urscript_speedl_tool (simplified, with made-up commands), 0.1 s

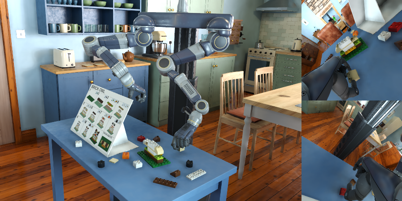R -66 454 1463, 0 100 0, 83 0 56, 26, tips 16 19 107, 16 76 108, 6 44 74, -10 40 66, -21 39 60. L 168 615 1251, 0 100 0, 81 0 58, 15, tips 18 -25 107, 17 -66 108, 7 -43 68, -10 -40 60, -21 -39 54. Base. Camera 641, 1 28 96, 100 -3 0

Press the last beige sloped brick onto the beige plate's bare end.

right: speedl(in_tool([0.000, 0.000, 0.000, 0.00, 0.00, 0.00]), a=5)
right: rq_move(185)
right: set_thumb([0.000, 0.000, 0.000])
right: set_index([0.000, 0.000, 0.000])
right: set_middle([0.000, 0.000, 0.000])
right: set_ring([0.000, 0.000, 0.000])
right: set_little([0.000, 0.000, 0.000])
left: speedl(in_tool([0.078, -0.128, -0.126, -0.01, 0.00, 0.15]), a=5)
left: rq_move(254)
left: set_thumb([0.000, 0.000, 0.000])
left: set_index([0.000, 0.000, 0.000])
left: set_middle([0.000, 0.000, -0.019])
left: set_ring([0.001, -0.009, -0.015])
left: set_little([-0.004, -0.011, -0.012])
set_base([0.000, 0.000, 0.00])
